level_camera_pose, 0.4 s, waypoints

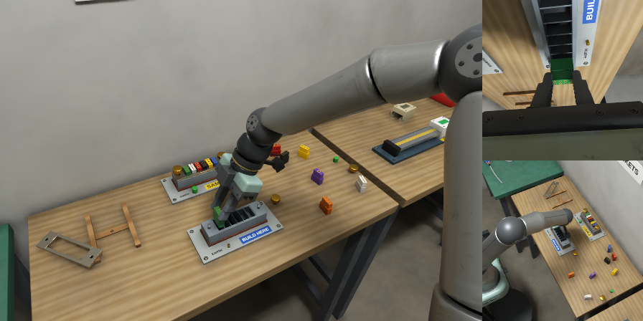R -30 542 479, -40 89 -22, 49 0 -87, 28. Camera 632, 2 64 77, 100 -3 0
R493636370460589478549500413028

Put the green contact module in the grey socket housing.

R492637370460589478548500413000
